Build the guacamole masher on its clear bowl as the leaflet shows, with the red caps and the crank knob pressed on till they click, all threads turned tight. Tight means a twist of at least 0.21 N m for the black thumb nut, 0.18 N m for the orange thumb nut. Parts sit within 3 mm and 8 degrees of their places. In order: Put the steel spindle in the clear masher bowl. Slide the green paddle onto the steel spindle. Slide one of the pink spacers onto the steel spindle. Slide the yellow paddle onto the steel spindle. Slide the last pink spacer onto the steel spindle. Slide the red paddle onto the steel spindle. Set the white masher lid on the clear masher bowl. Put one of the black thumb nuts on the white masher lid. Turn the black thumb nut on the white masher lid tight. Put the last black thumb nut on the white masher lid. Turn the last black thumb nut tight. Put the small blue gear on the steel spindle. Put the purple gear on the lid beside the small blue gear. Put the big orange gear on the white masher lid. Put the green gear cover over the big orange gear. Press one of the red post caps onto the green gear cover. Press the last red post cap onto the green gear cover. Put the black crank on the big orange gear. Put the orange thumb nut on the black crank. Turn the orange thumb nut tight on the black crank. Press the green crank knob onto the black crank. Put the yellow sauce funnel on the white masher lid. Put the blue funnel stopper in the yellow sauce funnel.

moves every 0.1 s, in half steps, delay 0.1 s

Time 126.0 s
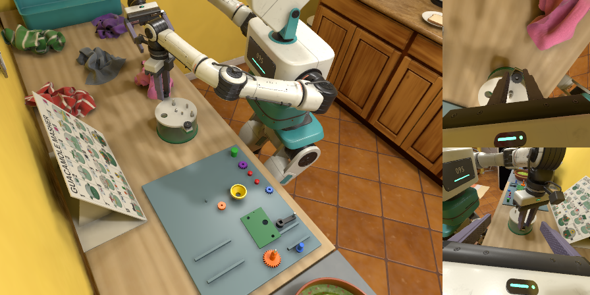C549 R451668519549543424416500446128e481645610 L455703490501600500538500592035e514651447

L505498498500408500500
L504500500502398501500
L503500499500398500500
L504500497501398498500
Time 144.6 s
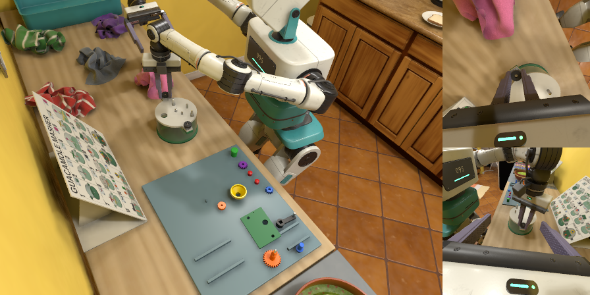C549 R451668519549543424416500446128e481645610 L456703490500600500600500499025e516644445

L500500500500602500500
L500500500500602500500
L500500500500604500500
L500500500500604500500
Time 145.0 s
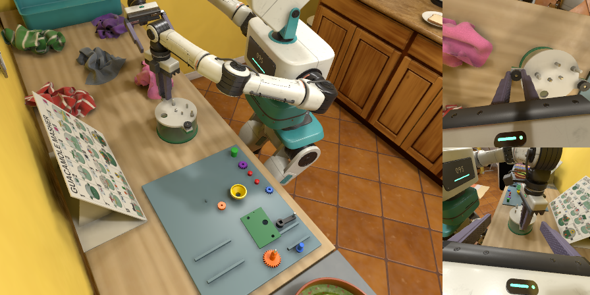C549 R451668519549543424416500446128e481645610 L456704490500600500570500429025e516646445

L500500500500602500500
L501500498500602500500
L501500498500602500500
L501500498500602500500
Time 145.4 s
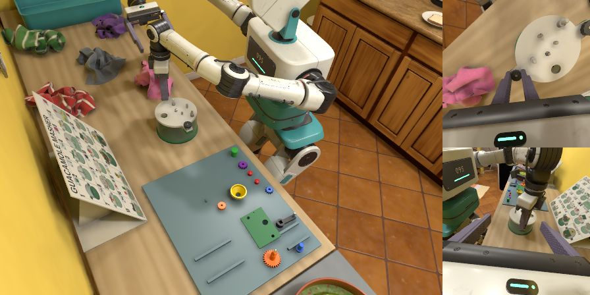C549 R451668519549543424416500446128e481645610 L456704490500600500499500400025e515647444

L501500498500602500500
L501500498500602500500
L501500498500604500500
L501500498500604500500
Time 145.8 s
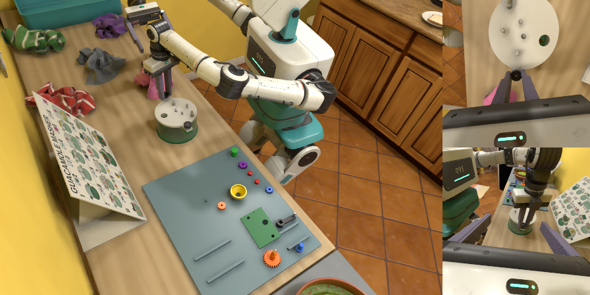C549 R451668519549543424416500446128e481645610 L456704490500600500429500429025e515649444

L501500498500602500500
L501500498500602500500
L501500498500602500500
L501500498500602500500
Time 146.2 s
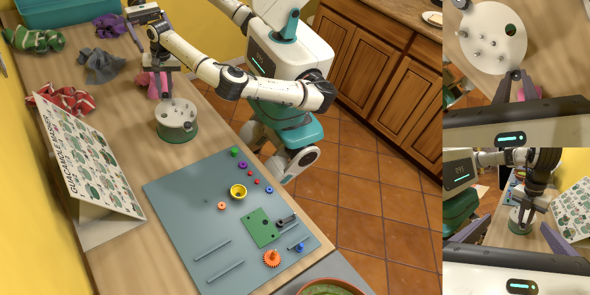C549 R451668519549543424416500446128e481645610 L457704490500600500400500500025e514650444

L501500498502602501500
L501500498502602501500
L501500498502604501500
L498500499502604501500
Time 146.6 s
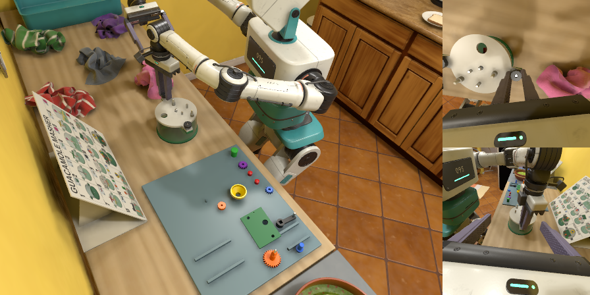C549 R451668519549543424416500446128e481645610 L457704490500600500429500570025e514651444

L498500499502602501500
L500500500502602501500
L500500500502602501500
L500500500500596500500
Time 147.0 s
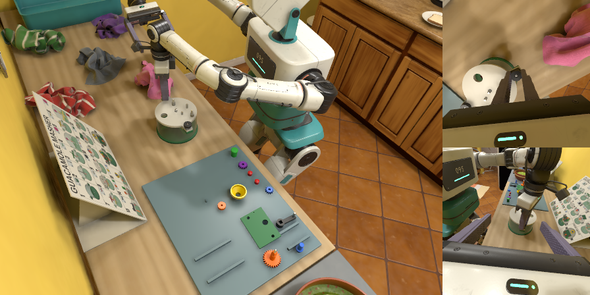C549 R451668519549543424416500446128e481645610 L457704490500600500500500600025e514652444

L500500500500560500500
hold
hold
hold
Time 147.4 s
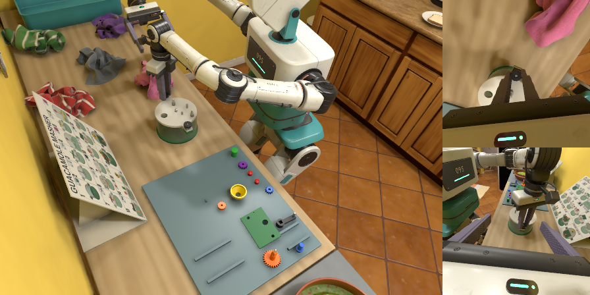C549 R451668519549543424416500446128e481645610 L457704490500600500544500590025e514652444

L500500500500500500510
hold
hold
hold
L500500500500476500500
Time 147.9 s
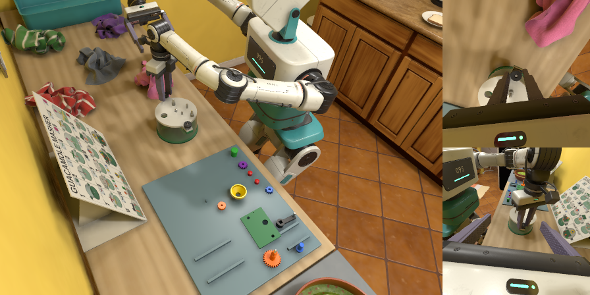C549 R451668519549543424416500446128e481645610 L457704490500600500544500590035e514652444

L500500500500436500500
L500498500500408500500
L500498500500398500500
L500500500500398500500
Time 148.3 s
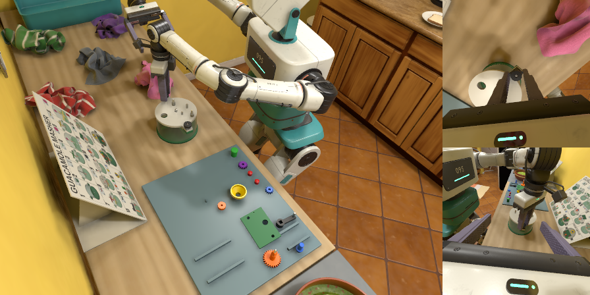C549 R451668519549543424416500446128e481645610 L457704490500600500504500600035e514652444

L500502500500398500500
L500500500500398500500
L500500500502398501500
L500500500502398501500
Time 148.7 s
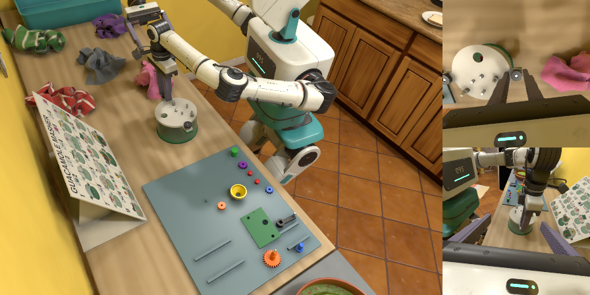C549 R451668519549543424416500446128e481645610 L457704490500600500432500574035e514651444

L500500500500396500500
L500500500500396500500
L500500500500398500500
L500500500500398500500
